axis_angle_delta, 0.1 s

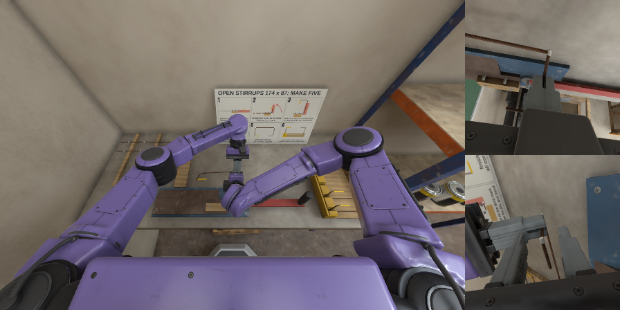R 422 -14 93, 72 -1 -70, -70 1 -72, 42. L 455 -22 70, -59 0 -81, -1 -100 0, 3. Base. Head 0 55. Camera 122 0 684, 57 0 -82, 0 -100 0

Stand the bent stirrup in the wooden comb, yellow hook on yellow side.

right position: 0.0 0.0 0.0; rotation: 0.00 0.02 1.00 0.5; gripper: 0.2
left position: 0.0 0.0 0.0; rotation: 0.99 0.06 0.11 0.1; gripper: 0.0
base: 0.0 0.0 0.0
head: 0.0 -0.1
